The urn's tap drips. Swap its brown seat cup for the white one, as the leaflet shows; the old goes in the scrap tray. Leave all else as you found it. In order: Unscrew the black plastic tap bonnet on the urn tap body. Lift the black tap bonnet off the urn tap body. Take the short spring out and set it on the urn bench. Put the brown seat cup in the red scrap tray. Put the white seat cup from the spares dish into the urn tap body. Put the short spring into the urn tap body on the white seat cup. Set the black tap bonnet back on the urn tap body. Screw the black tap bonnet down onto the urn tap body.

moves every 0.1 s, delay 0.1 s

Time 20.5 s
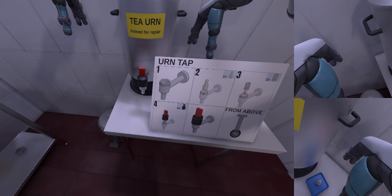C547 R552534352501600501487500599119t521486652i530630654m506630655e652531289 L438517355500600501513501401119t522514652i530370654m506370654e354512270

hold
R500498500 L500498500
R500494499e498500502 L500493499e503505506
R500487499e497498503 L500487499e505505509
R500482499e496492502 L501482500e506501509
R500477500e496486502 L500478499e507494507
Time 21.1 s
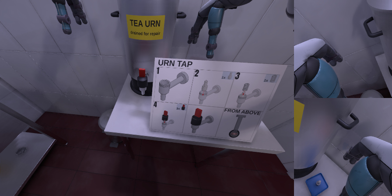C547 R552534352501600501487499599119t521486652i530630654m506630655e651533291 L438516355500600501513501401119t522514652i530370654m506370654e355515273

R500473500e495483502 L500472499e508489507
R500469500e494481503 L500469499e509487508
R500471500501500500500e496480502 L500470500501500501500e509486506
R500475500e497481501 L501475501e507486504
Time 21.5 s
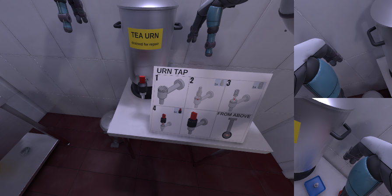C547 R552533355501600501487499599119t521486652i530630654m506630655e648536295 L438515358500600501513501401119t522514652i530370654m506370654e358521278

R500481500e498484500 L501481500e505487503
R500481500e498484500 L500482500e504487502
R500481500e498483499 L500481500e504486501
R500477500e498480500 L500477500e505484502
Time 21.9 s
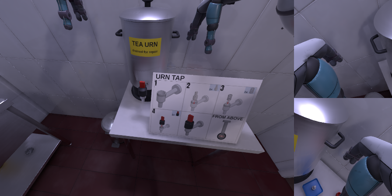C547 R551532357501600502487499599119t521486652i530630654m506630655e647537296 L438514360500600502513502401119t522514652i530370654m506370654e359524281

R500479500e498482500 L500479500e505485502
R501479500e498481499 L500479500e505485502
R500479500e499479498 L500478500e504483501
R500477500e498479499 L500477500e505483501
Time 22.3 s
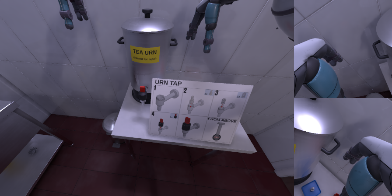C547 R551532359501600501487499599119t521486652i530630654m506630655e646539298 L437514362500600502513502401119t522514652i530370654m506370654e361527284

R500477499e498479499 L500477500e505483502
R500479500e499480498 L500480500e505485501
R500479500e499479498 L500480500e505485501
R500480501e498480498 L500480500e505485501
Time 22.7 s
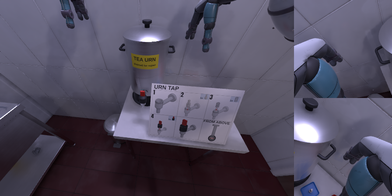C547 R551532361501600501487499599119t521486652i530630654m506630655e645539300 L437514364500600501513501401119t522514652i530370654m506370654e363529288

R500481500e498481498 L500480500e506486501
R500483500e499481496 L500483501e506488500
R500486500499500500500e501480494 L500487501e505489498
R500493501e500487495 L500494501499500500500e505496500
